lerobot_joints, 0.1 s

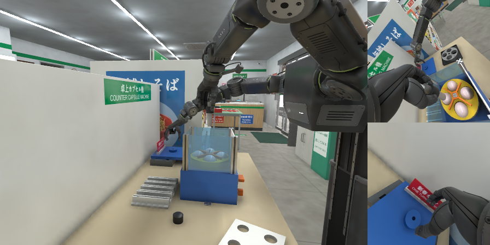R joints 93 50 -121 74 74 -31 41, 644 -345 881, 1 0 -100, 100 -1 1, 58, tips 13 4 105, 19 74 105, 5 75 105, -8 33 56, -18 33 50. L joints 125 38 -115 118 114 -40 0, 427 24 1091, -1 1 -100, -32 95 1, 21, tips 13 -23 104, 18 -57 105, 3 -57 105, -10 -51 102, -23 -53 92. Torso joints 729. Base. Camera 412 766 1142, 15 -98 -14, -99 -15 1
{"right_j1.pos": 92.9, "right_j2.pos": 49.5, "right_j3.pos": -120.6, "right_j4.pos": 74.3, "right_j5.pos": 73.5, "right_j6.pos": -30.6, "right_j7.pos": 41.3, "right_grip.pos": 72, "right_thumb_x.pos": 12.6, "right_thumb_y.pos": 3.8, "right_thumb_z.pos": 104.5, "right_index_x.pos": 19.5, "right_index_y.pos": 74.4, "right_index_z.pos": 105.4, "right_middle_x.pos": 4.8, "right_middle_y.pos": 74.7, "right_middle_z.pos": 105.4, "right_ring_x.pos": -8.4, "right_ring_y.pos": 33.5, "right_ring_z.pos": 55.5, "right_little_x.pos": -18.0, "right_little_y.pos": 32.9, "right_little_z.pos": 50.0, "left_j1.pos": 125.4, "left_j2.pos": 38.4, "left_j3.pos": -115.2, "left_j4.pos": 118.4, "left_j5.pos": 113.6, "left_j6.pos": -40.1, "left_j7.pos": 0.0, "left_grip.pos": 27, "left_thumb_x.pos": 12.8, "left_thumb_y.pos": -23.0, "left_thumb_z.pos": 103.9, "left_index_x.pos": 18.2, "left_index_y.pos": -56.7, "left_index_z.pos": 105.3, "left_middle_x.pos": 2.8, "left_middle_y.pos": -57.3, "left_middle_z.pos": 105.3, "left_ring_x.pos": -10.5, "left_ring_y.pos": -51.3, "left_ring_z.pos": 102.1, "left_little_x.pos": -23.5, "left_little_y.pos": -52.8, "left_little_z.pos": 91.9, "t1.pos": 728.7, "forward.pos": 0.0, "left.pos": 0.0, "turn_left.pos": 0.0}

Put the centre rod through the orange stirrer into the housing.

{"right_j1.pos": 93.0, "right_j2.pos": 49.6, "right_j3.pos": -120.6, "right_j4.pos": 74.5, "right_j5.pos": 73.4, "right_j6.pos": -30.8, "right_j7.pos": 41.4, "right_grip.pos": 72, "right_thumb_x.pos": 12.7, "right_thumb_y.pos": 3.6, "right_thumb_z.pos": 104.4, "right_index_x.pos": 19.4, "right_index_y.pos": 73.9, "right_index_z.pos": 105.3, "right_middle_x.pos": 4.7, "right_middle_y.pos": 74.9, "right_middle_z.pos": 105.4, "right_ring_x.pos": -8.5, "right_ring_y.pos": 33.4, "right_ring_z.pos": 55.5, "right_little_x.pos": -17.8, "right_little_y.pos": 32.9, "right_little_z.pos": 50.1, "left_j1.pos": 123.4, "left_j2.pos": 31.9, "left_j3.pos": -121.1, "left_j4.pos": 119.6, "left_j5.pos": 103.9, "left_j6.pos": -30.4, "left_j7.pos": 9.7, "left_grip.pos": 8, "left_thumb_x.pos": 14.0, "left_thumb_y.pos": -38.8, "left_thumb_z.pos": 99.2, "left_index_x.pos": 17.5, "left_index_y.pos": -46.2, "left_index_z.pos": 102.2, "left_middle_x.pos": 3.3, "left_middle_y.pos": -50.4, "left_middle_z.pos": 103.0, "left_ring_x.pos": -10.5, "left_ring_y.pos": -51.8, "left_ring_z.pos": 102.1, "left_little_x.pos": -23.4, "left_little_y.pos": -53.3, "left_little_z.pos": 91.9, "t1.pos": 728.2, "forward.pos": 0.0, "left.pos": 0.0, "turn_left.pos": 0.0}
